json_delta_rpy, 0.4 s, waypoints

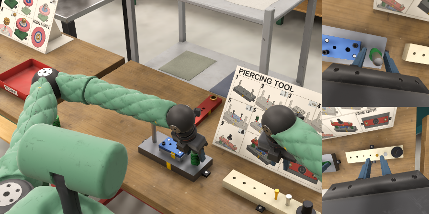R 627 -274 181, 30 -1 -95, -5 -100 0, 26. L 652 21 69, 34 -6 -94, -18 -98 0, 50. Camera -406 -551 1149, 67 45 -59, 52 -85 -4

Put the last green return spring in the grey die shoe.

{"right": {"position": {"x": 0.0, "y": -0.1, "z": 0.2}}, "left": {"position": {"x": -0.1, "y": 0.6, "z": 13.6}, "rotation": {"roll": 0.0, "pitch": 0.1, "yaw": 0.0}}}
